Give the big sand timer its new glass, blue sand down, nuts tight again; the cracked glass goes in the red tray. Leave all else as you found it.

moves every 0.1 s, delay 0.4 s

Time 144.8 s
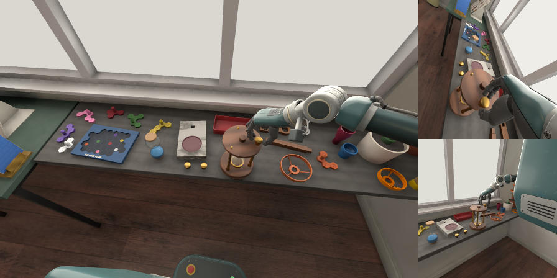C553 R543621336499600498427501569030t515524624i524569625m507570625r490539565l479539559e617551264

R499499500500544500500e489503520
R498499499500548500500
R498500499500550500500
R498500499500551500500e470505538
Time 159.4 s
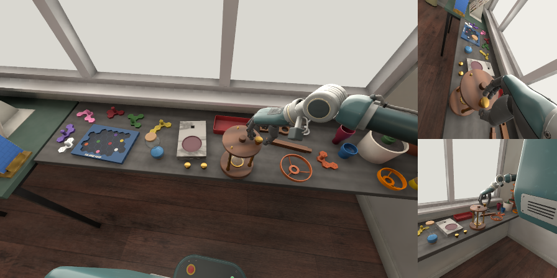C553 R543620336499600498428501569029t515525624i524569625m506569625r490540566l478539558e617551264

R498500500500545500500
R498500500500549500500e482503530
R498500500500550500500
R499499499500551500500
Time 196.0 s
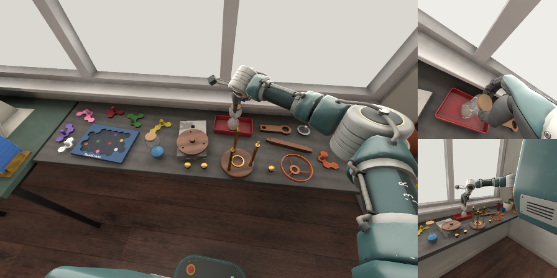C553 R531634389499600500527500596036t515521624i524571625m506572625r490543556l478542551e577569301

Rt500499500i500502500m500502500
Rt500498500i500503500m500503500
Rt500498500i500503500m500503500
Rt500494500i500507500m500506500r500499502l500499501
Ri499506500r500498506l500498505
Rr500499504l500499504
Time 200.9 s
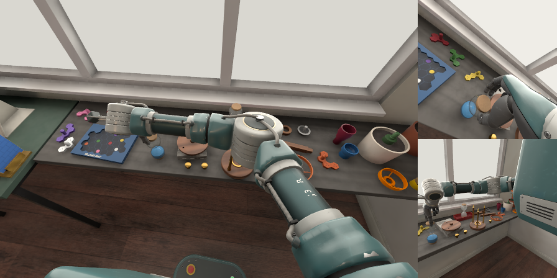C553 R449634351499600500515500599049t515515624i523579625m506579625r490540566l479539559e526579305

Rt500505500i500495500m500495500
Rt500505500i500495500m500495500
Rt500504500i500495500m500495500
Rt500504500i500495500m500495500
Rt500499500i500495500m500499500
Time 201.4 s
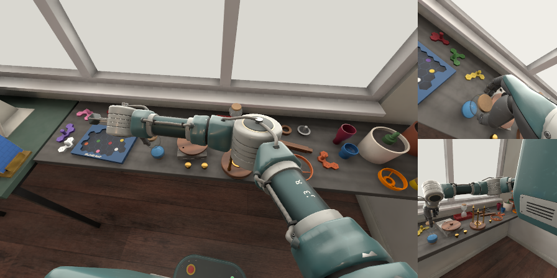C553 R449634351499600500515500599046t515516624i523577625m506577625r490540566l479539559e526579305

Rt500503499i500499499m500499499
Rt501508499i500498500m500497499r500500498l500500499
Rt501513498i500497499m500495499r500500497l501500497
Rt501513498i499495499m500494499r500500497
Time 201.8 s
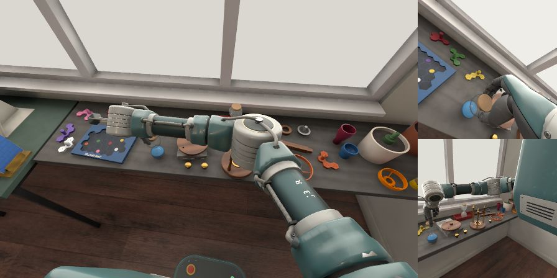C553 R449634351499600500515500599038t515519625i524572626m506572626r490540566l479539559e526579305

R500498499i499494499m500492498r500500497l501501497
R500492499r500500497
R500484499r500500497l500500498
R501472498r500500497l500500498
R503461498
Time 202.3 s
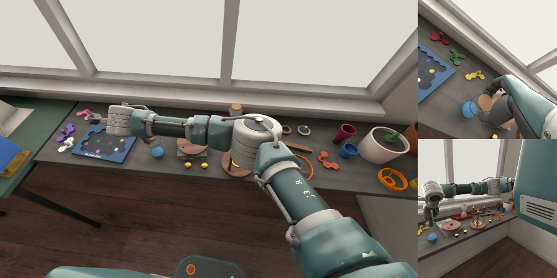C553 R449634351499600500515500599036t515521624i524572625m506572626r490540563l479539556e526579305

R512457497500501500500r500501497l500501498e513478507
R524457495500502500500e522467510
R535463494500503500500e532467509
R542470494500504500500r500501499l500501498e539469506
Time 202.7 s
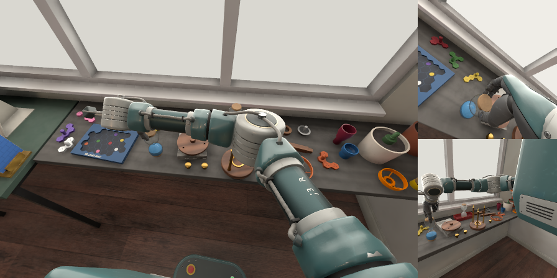C553 R449623351499600500515500599036t515521625i524571626m507572626r490540560l479540554e527574306

R547477493500504500500e545476502
R549481493500504500500e546474499
R549483492499504500500r499501499
R548484492499505499500
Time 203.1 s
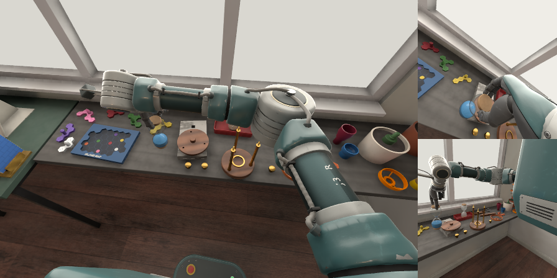C553 R463607349499600500519500598036t515521625i524571626m507571626r490541557l478541552e541561310

R548484493499505499500e543487490
R548483494500505500500
R548483493500505500500
R548483493500504500500
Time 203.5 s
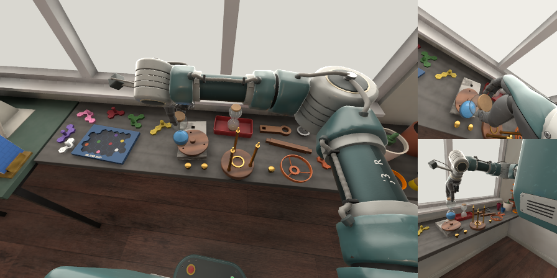C553 R484601346499600500525500597036t515521625i524571626m507571626r490542556l478542551e560555308

R548484493499504500500e540493480
R547483493500504499500e541491477
R545484493500503499500e537494476
R541486494500502500500e534497475
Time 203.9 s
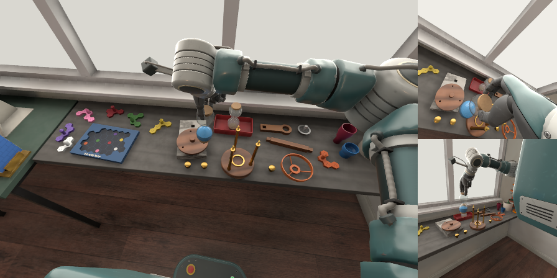C553 R505592343499600501532500595036t515521625i524571626m507571626r490542556l478542551e579549301

R532488495e525497479
R521492496500501499500e518499485
R509495498e508499493
hold
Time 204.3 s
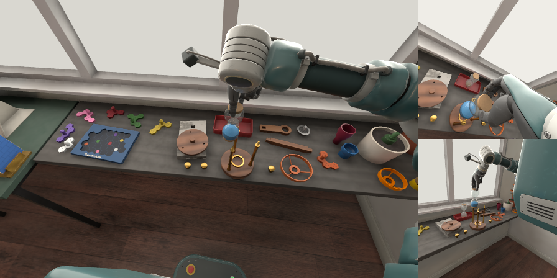C553 R525587341499600501536500593036t515521625i524571626m507571626r490542556l478542551e595547291

hold
hold
hold
hold
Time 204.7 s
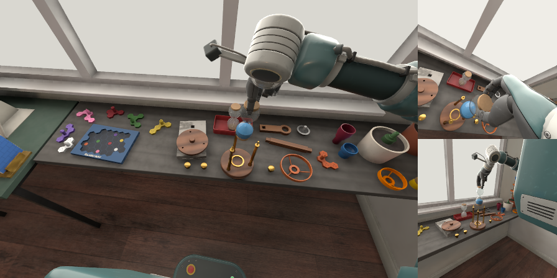C553 R531585340500600500537500593036t515521625i524571626m507571626r490542556l478542551e599546287

hold
R498499499
hold
R498499499
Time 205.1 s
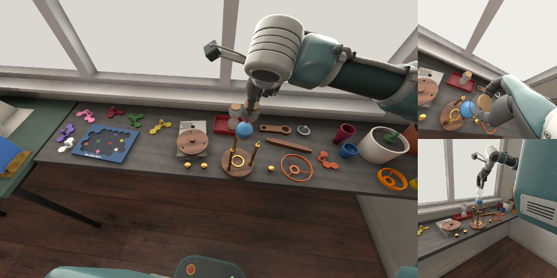C553 R531585340500600500537500593036t515521625i524571626m507571626r490542556l478542551e599546287

hold
hold
R499508499
R499519500
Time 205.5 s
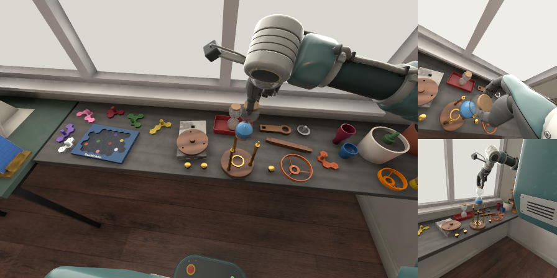C553 R531585340500600500537500593036t515521625i524571626m507571626r490542556l478542551e599546287

R500531500
R500540500
R500547500
R500549500e501523498
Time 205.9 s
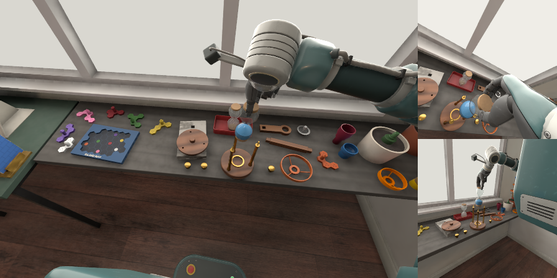C553 R531589340500600500537500593036t515521625i524571626m507571626r490542556l478542551e599549287

R500547500e502521497
R500542500e502519497
R500533500
R500521500
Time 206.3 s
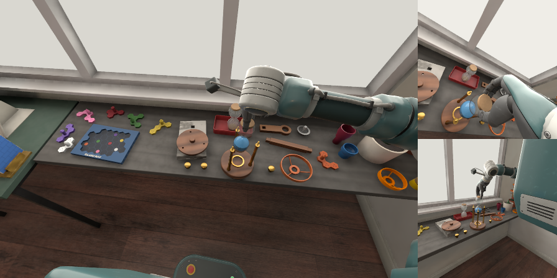C553 R531609340500600500537500593036t515521625i524571626m507571626r490542556l478542551e600559287

R499510499
R499502499
hold
hold
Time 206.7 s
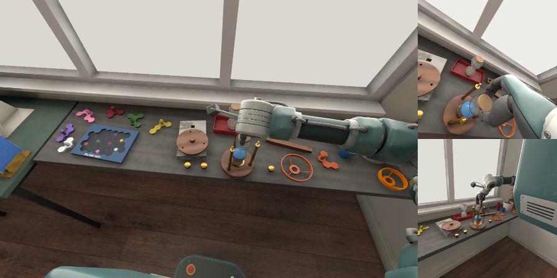C553 R532624340500600500537500593036t515521625i524571626m507571626r490542556l478542551e600566286

R499499499
R499500498
R499501498
R499503498
R499504499
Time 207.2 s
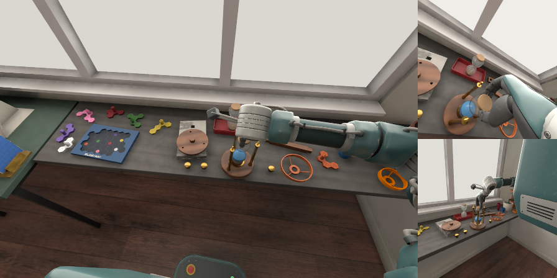C553 R532625340499600500537500593036t515521625i524571626m507571626r490542556l478542551e600566286

R499504499
R499504499
R499503499
R499502499
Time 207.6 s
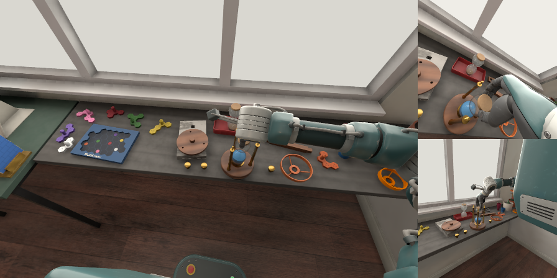C553 R532626340499600500537500593036t515521625i524571626m507571626r490542556l478542551e600567286

hold
R499499499
hold
hold
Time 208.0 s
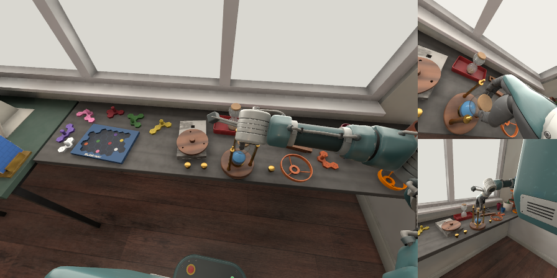C553 R532628340499600500537500593036t515521625i524571626m507571626r490542556l478542551e600568285

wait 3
Rt500512498r500501499
Rt500506499i500497499m500497499r500501500
Rt500499500i500501500m500501500r500499500
Rr500499500
Rt500498500i500502500m500502500
Rt500498500i500502500m500502500
Rt500497500i500503500m500503500
Rt500497500i500504500m500504500r500499504l500500503
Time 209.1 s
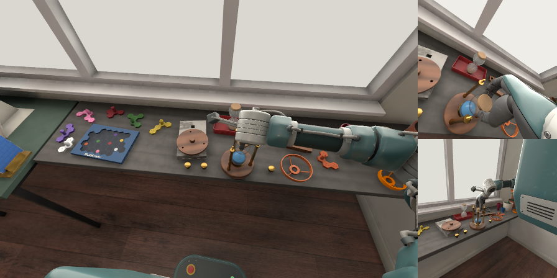C553 R532628340499600500537500593038t515519625i524572626m507572626r490542556l478542551e600568285

Rt500499500r500499503l500499503
Rr500499507l501498506
Rl500499504
R497500499r500499503l500500503
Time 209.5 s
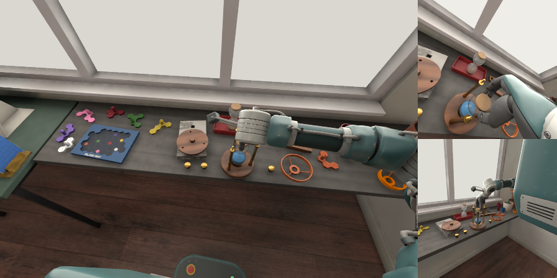C553 R532628340499600500537500593043t515517625i524575626m507575626r490542556l478542551e600568286

R495499499r500500502l500500502
R496492499r500500502
R500483499
R500474500l501500501
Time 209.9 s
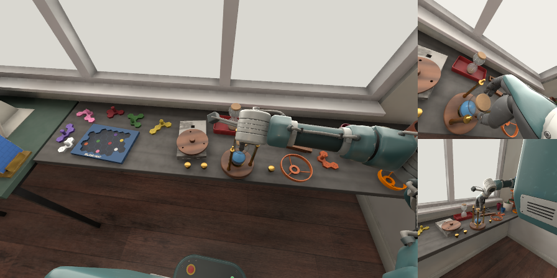C553 R532628340499600500537500593047t515516625i524578626m507578626r490540563l478540557e600568286

R494467502r500500501
R481474507
R467490514l500499501e474493523
R458507518
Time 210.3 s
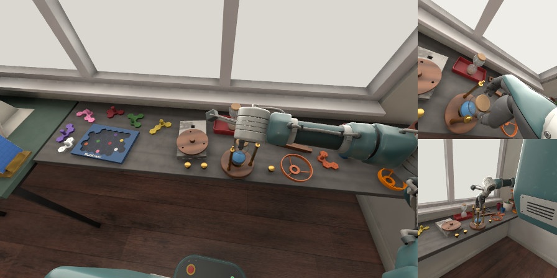C553 R532623340500600500537500593047t515516625i524578626m507578626r490540565l478540558e600566286

R456518519
R456524518
R456526518500499500500
R456527519e456514516
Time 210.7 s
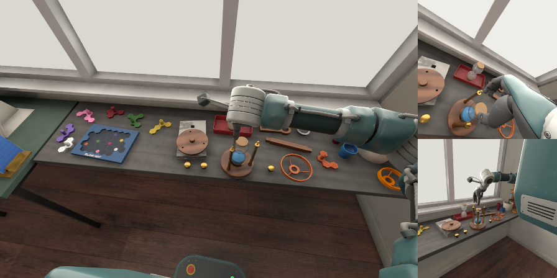C553 R522616345500600500537500593047t515516625i524578626m507578626r490540566l479539559e589563295

R457528518e456513513
R460530517e457515509
R464533516
R473530512
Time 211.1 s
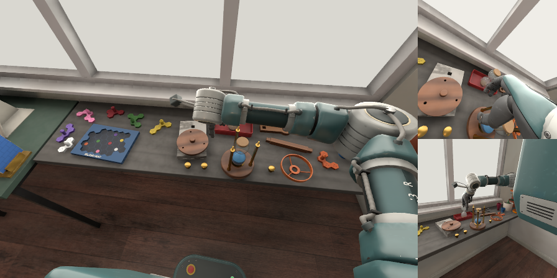C553 R503627353500600499536501593047t515516625i524578626m507578626r490540566l479539560e570570304

R485525506
R494516502
hold
R500501499
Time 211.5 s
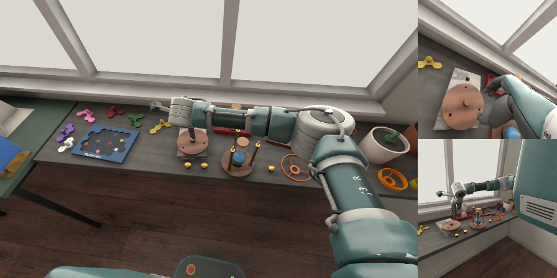C553 R489638360500600499536501593047t515516625i524578626m507578626r490540566l479539560e556575306

hold
hold
hold
hold
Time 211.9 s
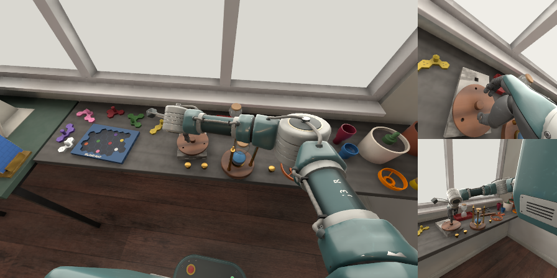C553 R485646362500600500536500593047t515516625i524578626m507578626r490540566l479539560e551580306

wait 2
R501508500t500504500i500496500m500496500
R501517500t500505500i500494500m500494500
R500519499t500505500i500494500m500494500
R499515499t500501500i500498500m500499500
R499508499t500505499i499497499m500497499r500500499l500500499
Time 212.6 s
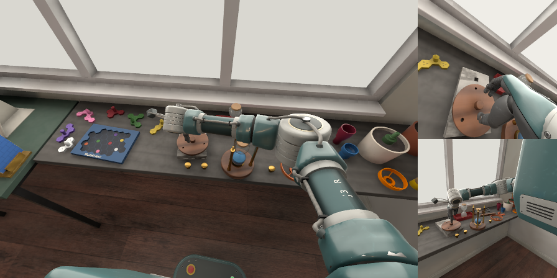C553 R485647362500600500536500593045t515517625i524577626m507577626r490540566l479539560e551580306

Rt500502500i500498500m500498500r500501500l501500500
Rt500502500i500498500m500498500
Rt500506499i500496500m500497499r500500499l500501499
Rt500502500i500497500m500497500r500499500l500501500
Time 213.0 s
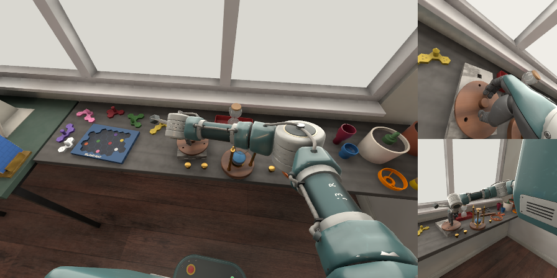C553 R485654362500600500536500593035t515522624i524571625m507572625r490540566l478539560e550584305

Rt500504500i500495500m500495500r500500501l500500501
Rt500503500i500495500r500500501
Rt500504500i500495500m500495500
Rt500504500i500495500m500495500
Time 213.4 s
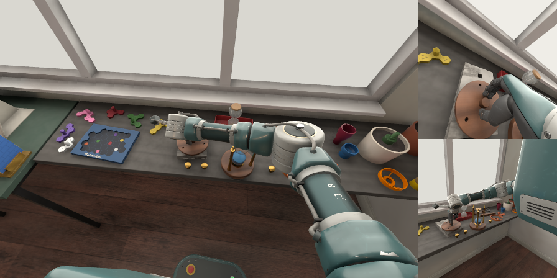C553 R485654362500600500536500593026t515527624i524567625m507568625r490540565l479540559e550584305

Rt500499500i500499500m500495500
Rt500502499i500498499m500499499l500500499
Rt500508498i499497499m499498499r500500498l500500498
Rt501513497i499495499m499497498r500500497l501500497
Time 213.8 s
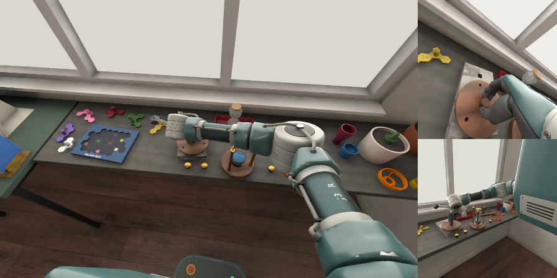C553 R485654362500600500536500593019t515529624i524562626m507563626r490540567l479539560e550584305

Rt501510498i499496499r500500497
R500498499i499495499r500500497l501500497
R500492499i499494498m500496498r500500497e502493502
R500483499t501509497r500500497l500500498e502489504
R500470499t501511497m500495498r500500497l500500498e506485504
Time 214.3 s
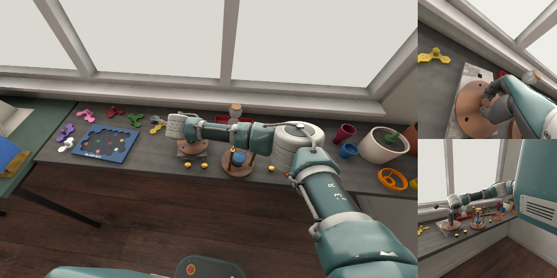C553 R485654362500600500536500593017t515530624i524562626m506562625r490540564l479539557e550584305

R501460498t501512497i499493498l500500498e507481505
R504454496t501513497m500495498r500501497l500501498e511476505
R510453493l500501498
R518455490
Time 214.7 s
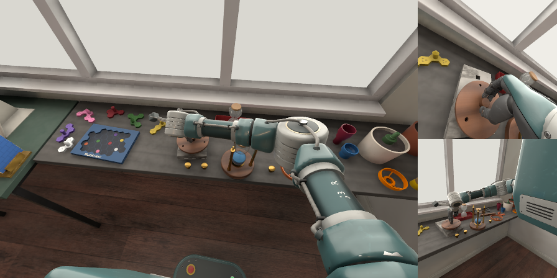C553 R485647362500600500536500593017t515530624i524561625m506562625r490540560l479539555e552580306

R526460486r500501499l500501499
R533468483e537483493
R538476481e542484489
R541482480r499501499l500501499
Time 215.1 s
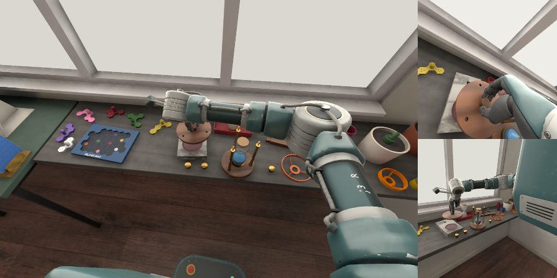C553 R490627359500600500536500593016t515530624i524562626m506562625r490541558l479540552e559570307

R543487479
R544490479
R543491479e542494475
R539494480e536494475
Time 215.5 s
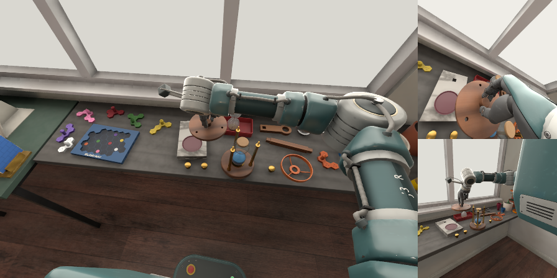C553 R506616352499600500536500593016t515530624i524562626m506562625r490541557l478541551e576564302

R533498483e531496476
R521504489
R510507494
R503506498
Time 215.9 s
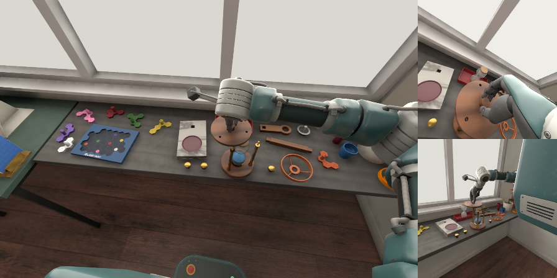C553 R525612343499600500536500593016t515530624i524562626m506562625r490542556l478542551e594562291

R500502499
hold
hold
R499500499
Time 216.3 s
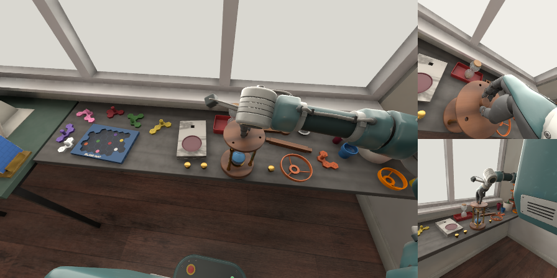C553 R531615340499600500536500593016t515530624i524562626m506562625r490542556l478542551e600562286

R498502500
R498504500500499500500
R498504499
R499504499
R499504499
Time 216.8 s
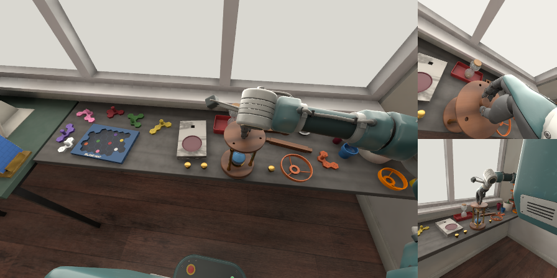C553 R531615340500600500536500593016t515530624i524562626m506562625r490542556l478542551e600563287

R499505499
R498505499
R498505499
R499504500
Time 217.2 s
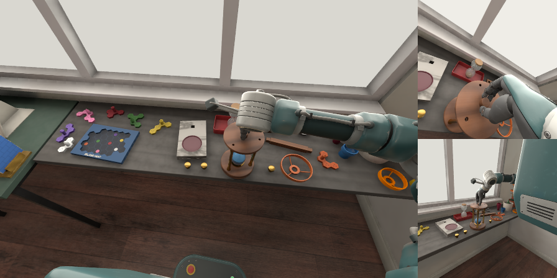C553 R531617340500600500535500594016t515530624i524562626m506562625r490542556l478542551e600564286

R499504500
R499504499
R499504499
R499503499
